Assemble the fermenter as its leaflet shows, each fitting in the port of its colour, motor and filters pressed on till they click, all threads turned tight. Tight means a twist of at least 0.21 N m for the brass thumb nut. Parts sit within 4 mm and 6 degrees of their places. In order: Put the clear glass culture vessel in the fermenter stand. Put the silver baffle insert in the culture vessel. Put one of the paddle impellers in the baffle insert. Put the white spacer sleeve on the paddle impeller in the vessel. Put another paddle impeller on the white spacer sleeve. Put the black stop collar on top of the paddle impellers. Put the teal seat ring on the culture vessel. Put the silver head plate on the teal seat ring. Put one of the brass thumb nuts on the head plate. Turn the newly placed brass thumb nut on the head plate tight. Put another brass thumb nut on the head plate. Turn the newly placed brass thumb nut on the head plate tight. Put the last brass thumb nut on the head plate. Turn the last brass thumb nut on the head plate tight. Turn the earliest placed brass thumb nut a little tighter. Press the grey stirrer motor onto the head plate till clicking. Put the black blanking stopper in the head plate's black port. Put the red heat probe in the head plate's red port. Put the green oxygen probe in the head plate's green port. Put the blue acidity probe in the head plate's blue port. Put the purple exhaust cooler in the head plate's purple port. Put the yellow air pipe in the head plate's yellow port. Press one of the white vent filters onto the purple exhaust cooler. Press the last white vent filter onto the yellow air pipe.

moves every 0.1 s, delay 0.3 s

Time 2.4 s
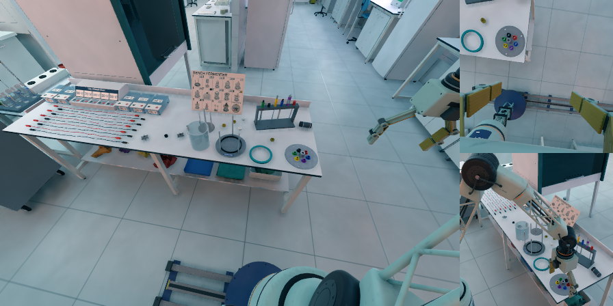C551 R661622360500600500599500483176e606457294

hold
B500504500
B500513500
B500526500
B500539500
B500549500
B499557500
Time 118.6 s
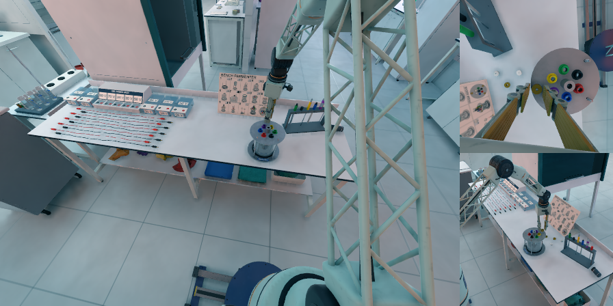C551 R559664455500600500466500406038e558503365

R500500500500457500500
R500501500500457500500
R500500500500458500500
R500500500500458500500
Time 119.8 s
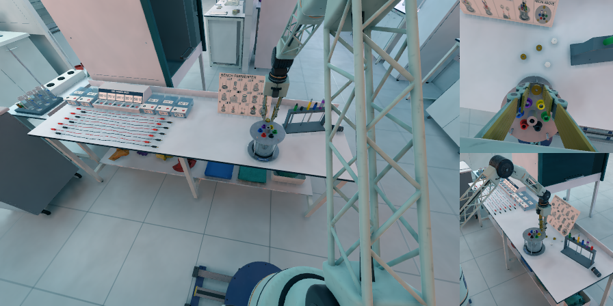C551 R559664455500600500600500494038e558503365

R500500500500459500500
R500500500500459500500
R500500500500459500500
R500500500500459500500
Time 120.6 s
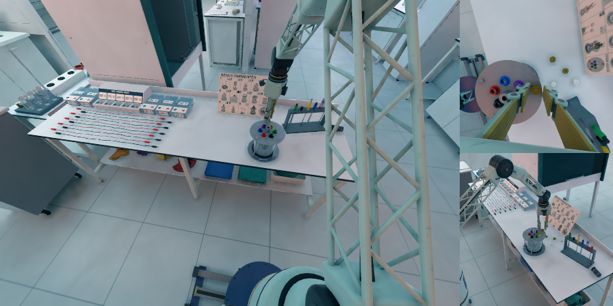C551 R559664455500600500541500591038e558503365

R500501500500459500500
R500501500500459500500
R500502500500459500500
R500502500500459500500
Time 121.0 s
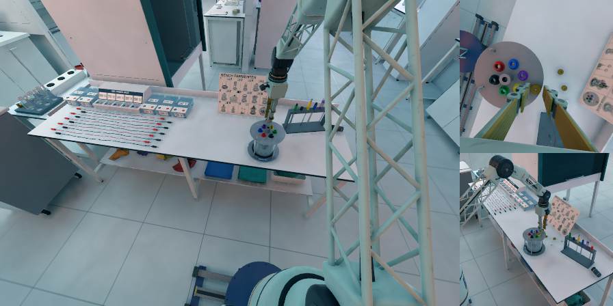C551 R559664455500600500482500598038e558503365

R500502500500459500500
R500502500500458500500
R500502500500459500473
R500501500500482500500
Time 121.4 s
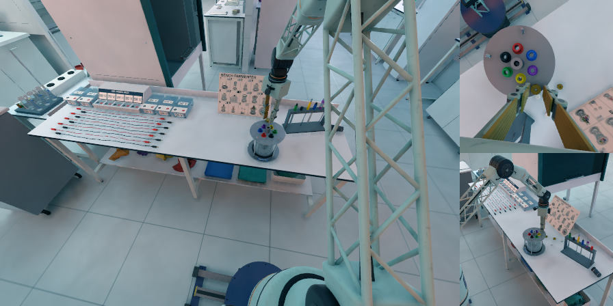C551 R559665455500600500430500571038e558503365

R500500500500516500500
R500500500500538500500
R499500500500543500500
R499500500500544500500
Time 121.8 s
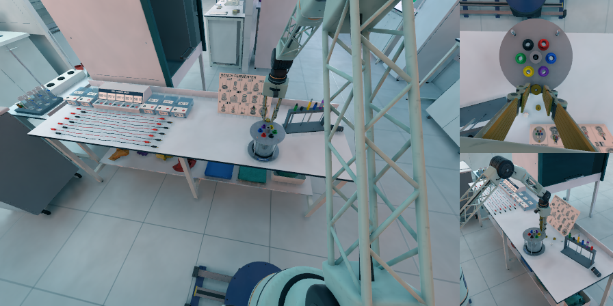C551 R559665455500600500404500529033e558504366

R499500501500544500500
R499500501500544500500
R499500501501543500500
R499500501501543500500
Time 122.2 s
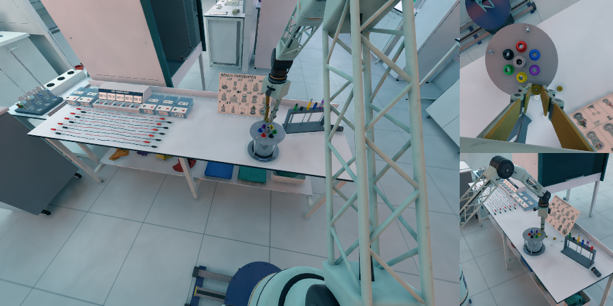C551 R559666454500600500435500576027e558504366

R499500501500542500500
R499500502500542501500
R499500502501542500500
R499500502501542500500
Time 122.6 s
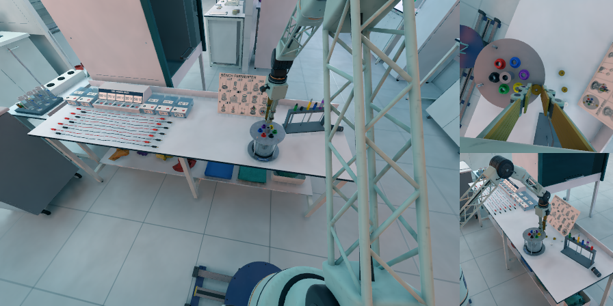C551 R559666454500600500492500600027e558503366

R499500502501541500500
R499500502501541501500
R499500502501542501500
R499500502501542500500
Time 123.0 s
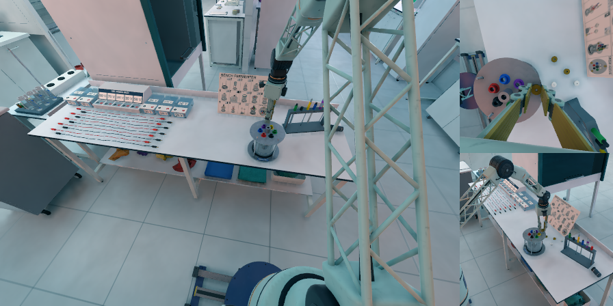C551 R559666454501600500550500586027e558503366

R499500503501542500500
R499500503501542500500
R500500503501542500500
R500500503501542500500
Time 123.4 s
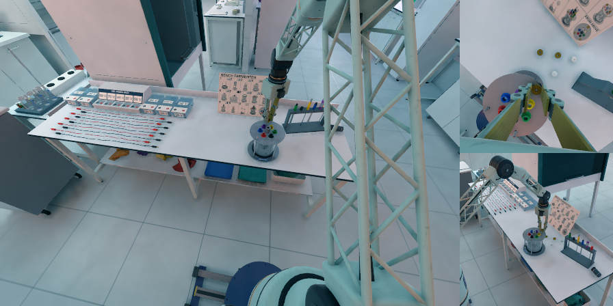C551 R559666454501600500590500543027e558503366

R500500503501542500500
R500500503501543500500
R500500503501543500500
R500500502501543500500
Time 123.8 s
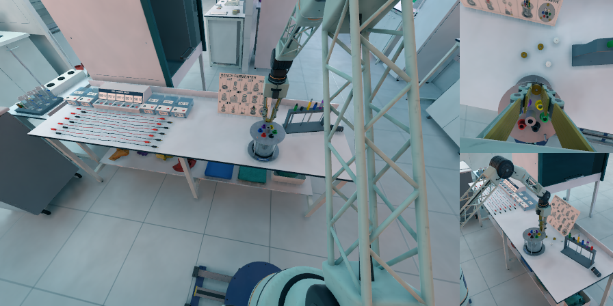C551 R559666454500600499599500484027e558504366

R500500502501543500500
R500500502501544499500
R501500502501544499500
R501500502501543500500
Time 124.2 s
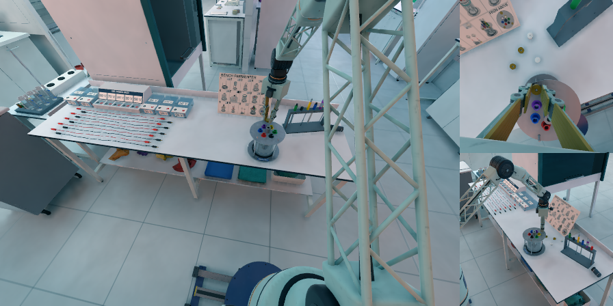C551 R559666454500600499571499430027e558504366

R501500502501543500500
R501500502500543500500
R501500501500543500500
R501500501501544500500
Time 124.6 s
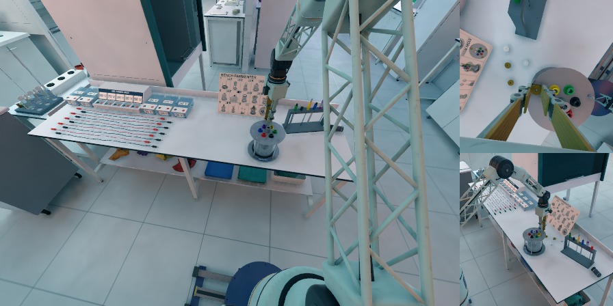C551 R559666454500600499517499401027e558504366

R501500501501544500500
R501500501500543500500
R501500501500543499500
R500500501500543499500
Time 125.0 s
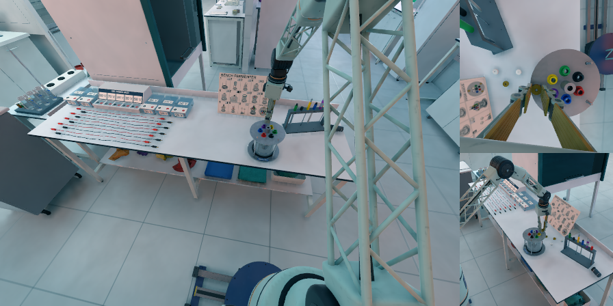C551 R559666454500600500456499410027e558504366

R500500500500542500500
R500500500501530500500
R500500500501514500500
R500500500500503500500
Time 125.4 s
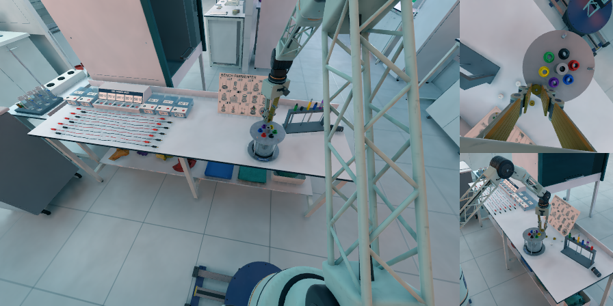C551 R559666455500600499411500454027e558504366

hold
R500500500500499500511
R500500500500487500500
R500499500500471500500
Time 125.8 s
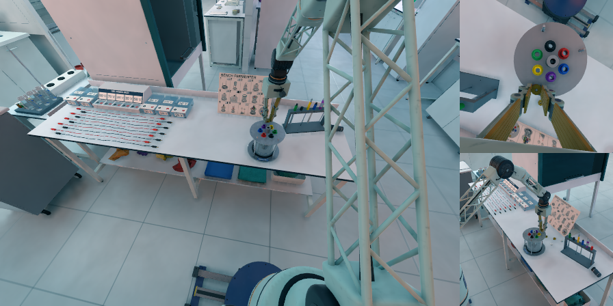C551 R559666455500600500402500480027e558504366

R500498500500460500500
R500498500500457500500
R500499500500457500500
R500499500500458500500
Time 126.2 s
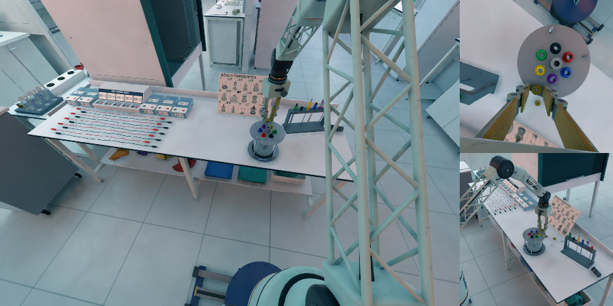C551 R559666455500600500408500461038e558504365

R500498500500458500500
R500498500500457500500
R500499500500457500500
R500500500500458500500
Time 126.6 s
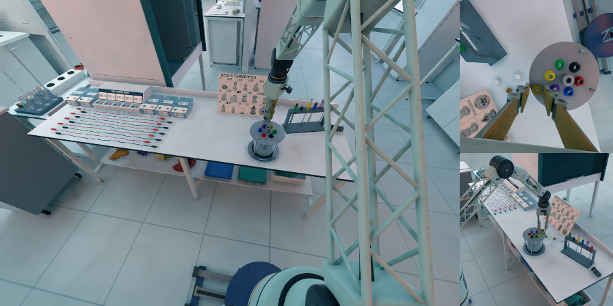C551 R559665455500600500448500414038e558503365

R500500500500458500500
R500500500500458500500
R500500500500457500500
R500500500500457500500
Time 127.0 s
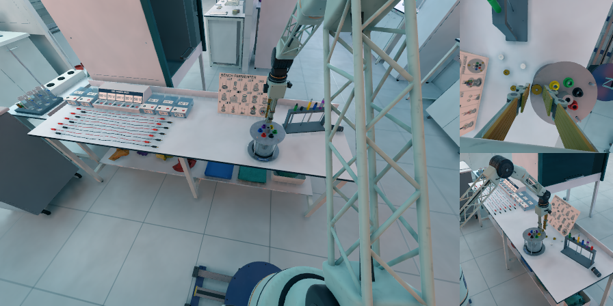C551 R559664455500600500508500400038e558503365

R500500500500457500500
R500500500500458500500
R500500500500458500500
R500500500500458500500
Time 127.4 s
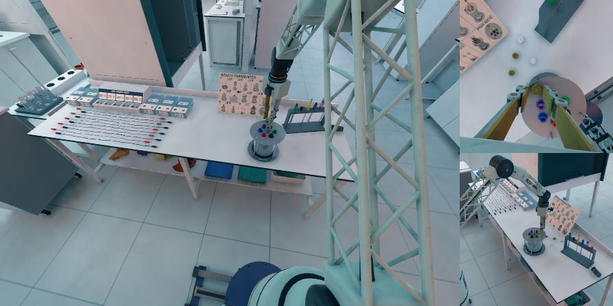C551 R559664455500600500565500424038e558503365

R500500500500458500500
R500500500500457500500
R500500500500457500500
R500500500500458500500
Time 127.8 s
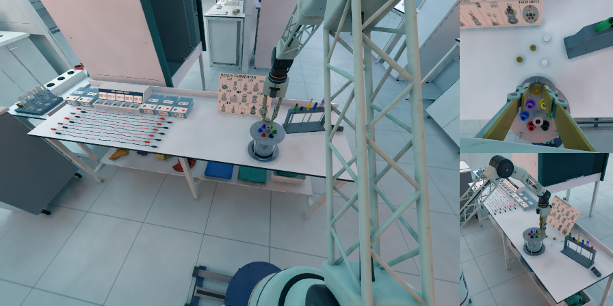C551 R559664455500600500597500476038e558503365

R500500500500458500500
R500500500500458500500
R500500500500457500500
R500500500500457500500
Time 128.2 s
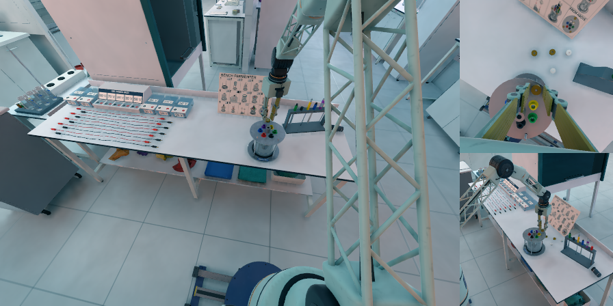C551 R559664455500600500593500537038e558503365

R500500500500458500500
R500500500500458500500
R500500500500457500500
R500501500500457500500
